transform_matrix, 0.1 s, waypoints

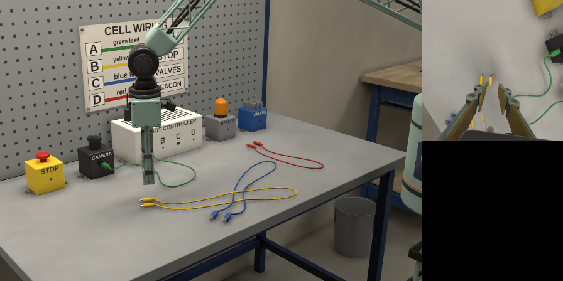R 789 -545 88, -1 -1 -100, -54 -84 1, 36. Base. Camera 1589 652 711, -62 -71 -34, -75 66 0
matrix: 0.843 -0.537 -0.007 0.789 -0.537 -0.843 -0.006 -0.545 -0.002 0.009 -1.000 0.088; gripper: 0.036
base: 0.000 0.000 0.000

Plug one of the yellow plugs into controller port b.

matrix: 0.873 -0.488 -0.001 0.793 -0.488 -0.873 -0.001 -0.539 0.000 0.001 -1.000 0.068; gripper: 0.035
base: 0.000 0.000 0.001
